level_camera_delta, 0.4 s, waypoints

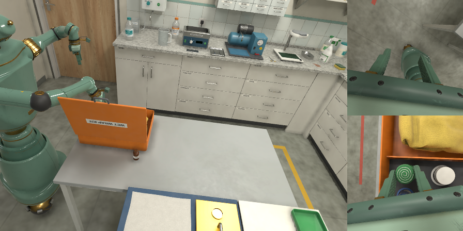R -322 854 1100, 48 87 10, 19 1 -98, 38. L -581 700 1423, 8 100 3, 27 0 -96, 61. Base. Camera 941, 7 62 79, 99 -11 0

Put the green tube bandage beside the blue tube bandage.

R500509500500500501491 L500500500 B500500500
